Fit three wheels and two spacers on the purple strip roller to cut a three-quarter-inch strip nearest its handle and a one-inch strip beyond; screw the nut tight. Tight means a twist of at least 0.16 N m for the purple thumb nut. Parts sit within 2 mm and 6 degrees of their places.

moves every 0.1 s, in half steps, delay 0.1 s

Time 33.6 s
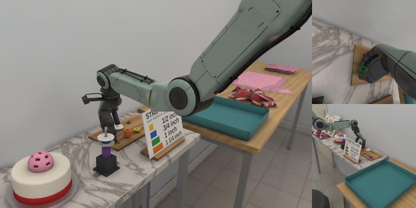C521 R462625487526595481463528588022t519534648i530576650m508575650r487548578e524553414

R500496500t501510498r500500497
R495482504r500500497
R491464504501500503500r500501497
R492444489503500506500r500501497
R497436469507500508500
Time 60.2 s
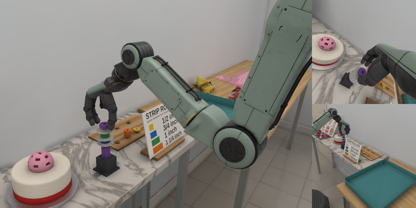C521 R459590444500600500419500559047t517520649i530586650m509586650r487548580e550570384

R475500516t503507500
R482500524t500509499
R492500530t498510499
R503500531t496507499
R517500528t493506499
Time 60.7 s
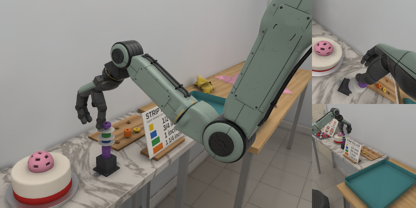C521 R453591448500600500419500559042t526525649i530586650m509586650r487548580e544568388

R529500523t490503499
R536502513t488498500
R533502498t493494501
R528504483t495491501
R522504473t498488502
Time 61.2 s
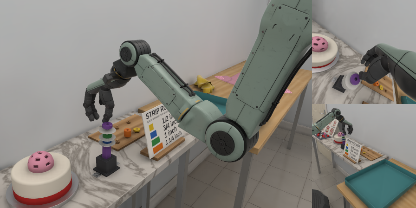C521 R459590452499600500419499559030t517537647i530586650m509586650r487548580e547569388

R511504467t501487502
R500500468t504491502
R496500477t507494501
Rt509498501
Rt509502500
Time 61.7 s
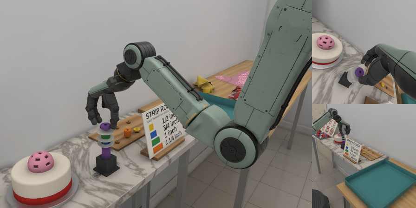C521 R462591446500600500419500559046t513521649i530586650m509586650r487548580e551570384

Rt508504500
Rt504505500
Rt499504500
Rt498504500
R495500497t498505499
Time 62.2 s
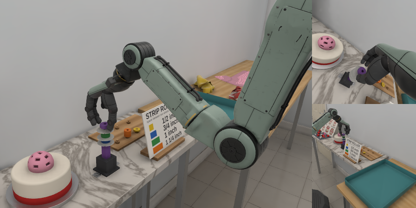C521 R461591445500600500419500559044t521523649i530586650m509586650r487548580e551570384

R484500491t498505499
R473500492
R469500499t500506499
R469498510t501508499
R474500522t500510499
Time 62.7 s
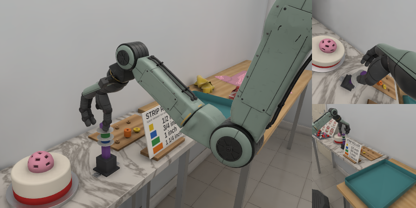C521 R457591444500600500419500559046t520521649i530586650m509586650r487548580e548569385

R484500530t498512499
R498500533t497510499
R512500532t495506499
R522500526t492501499
R530500516t492496500
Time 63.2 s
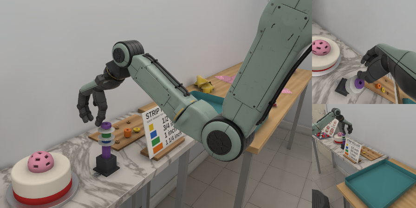C521 R455591451500600500419500559032t521535648i530586650m509586650r487548580e544568389

R530500503t497493501
R526500489t500492501
R522502478t501492501
R514502471t503491501
R504502468t504491502
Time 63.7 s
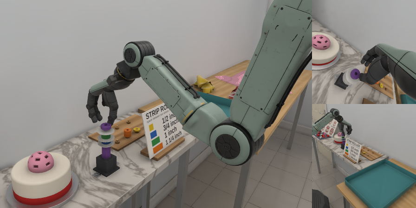C521 R462591450500600500419500559037t515530648i530586650m509586650r487548580e549569387

R490500469t506493502
R475500475t508497501
R469502485t509502500
R470500497t503504500
R472498510t501506499
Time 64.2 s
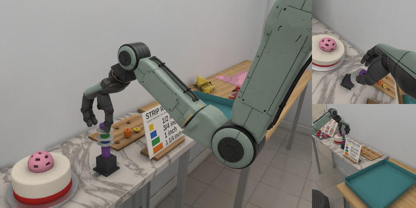C521 R458591444500600500419500559047t522520649i530586650m509586650r487548580e549570384

R478500520t499508499
R486500529t498510499
R499500531t496509499
R511500529
R522500526t491503499
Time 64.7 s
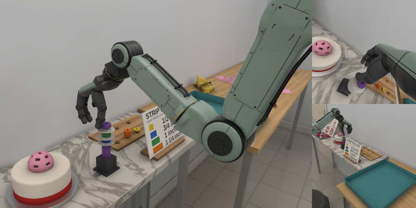C521 R453591449500600500419500559037t527530649i530586650m509586650r487548580e544568388

R530500519t489498500
R534502505t492495500
R531504490t495492501
R524504477t498490502
R515502469t501488502
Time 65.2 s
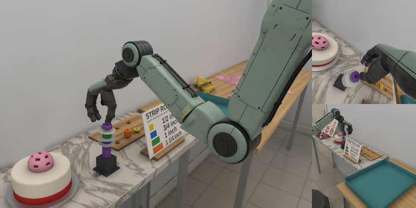C521 R460591451500600500419500559033t514534647i530586650m509586650r487548580e548569388

R504500468t503491501
R497502473t506493501
Rt508496501
Rt509500501
Rt508503500
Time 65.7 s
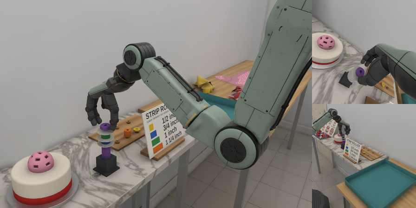C521 R462591446500600500419500559048t515520649i530586650m509586650r487548580e551570384

R498500499t507505500
Rt500505500
Rt498505500
hold
R490500494t498505499
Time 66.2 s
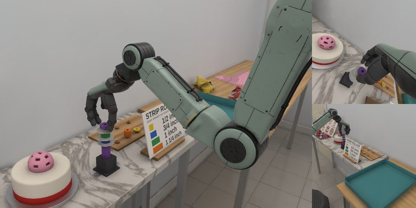C521 R461591445500600500419500559044t521524649i530586650m509586650r487548580e551570384

R478500490t498505499
R471500495t499506499
R469500503t501508499
R471500516t501510499
R477500526t500512499
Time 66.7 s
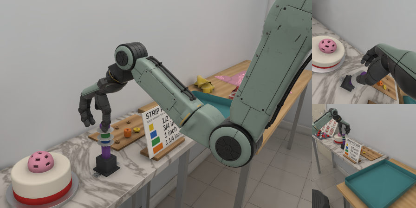C521 R456591444500600500419500559046t521521649i530586650m509586650r487548580e548569385

R491500534t497512498
R504498534
R518498529t493503499
R528500520t492497500
R538500510t497494501
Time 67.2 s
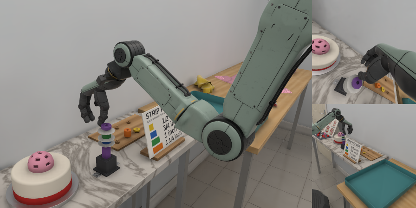C521 R456591451500600500419500559032t519535647i530586650m509586650r487548580e545568389

R546500500t500493501
R536502476t501492501
R519500453t502494501
R504500456t502498501
R495500477
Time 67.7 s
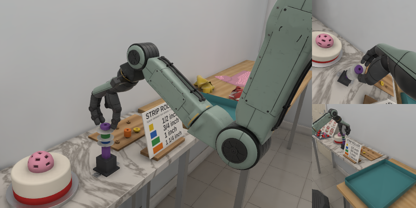C521 R464591446500600500419500559041t518526649i530586650m509586650r487548580e552570384

R493500492t501501500
hold
hold
hold
hold
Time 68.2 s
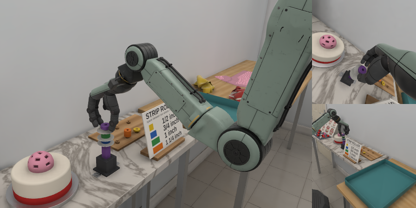C521 R463591444500600500419500559040t520527649i530586650m509586650r487548580e552570383

R504500497
R506502497500496500500
R505502498500470500500
R503500499500444500500
R499500502500432500500
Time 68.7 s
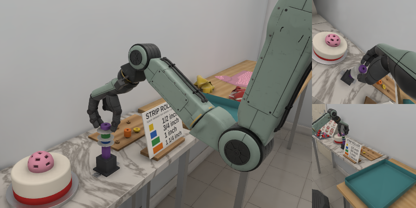C521 R464591443500600500411500545040t520527649i530586650m509586650r487548580e553570383

R499500502500428500500
R501500503498422499500
R501498503498418499500t500501500i500498500m500499500
R499498502497414501500t500504500i500495500m500495500
R499500502497412501500t500505500i500494500
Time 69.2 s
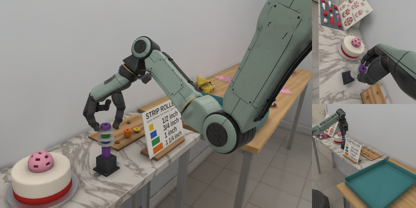C521 R464591444500600501403500474039t520527649i530585650m509586650r487548580e546567395

R499498502498434499500t500505500i500494500m500494500
R499498502498470499500t500504500i500494500m500494500
Rt500504500i500494500m500494500
Rt500499500i500498500m500494500
Rt500501499i500497499m500499499
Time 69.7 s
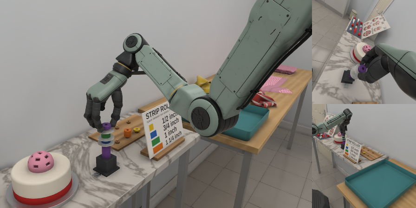C521 R464591444500600500420500440026t520532649i531577651m509577650r487548580e538562405

Rt500508498i500495498m499498498r500500499
Rt501514497i499493498m499496498r500500496
hold
Rr500500496
Ri499493498r500500497
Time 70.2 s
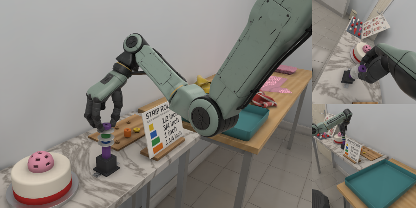C521 R464591444500600500420500440024t519533649i531577650m508576650r487548576e538562405

R500500500500506500500t501514497i499491498m500494498r500500497
R501500498500536500500t502523493i498487496m500490496r500501497
R501500498500570500500t503526491i498486495m500489495r500501497
R502500497502582501500t504528491i498485495m499488495r500501497
R502498497502580501500t505531489i497484494m499486494r500501497
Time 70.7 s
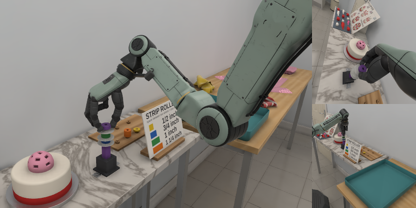C521 R464591444500600499404500471022t518535648i531576650m508575649r487549571e543565399

R501498498500578500500t506531489i497483494
R500500500500576500500r500501498
R500500500503572499500r500502499
R499498497503568499500
R499498497502562501500
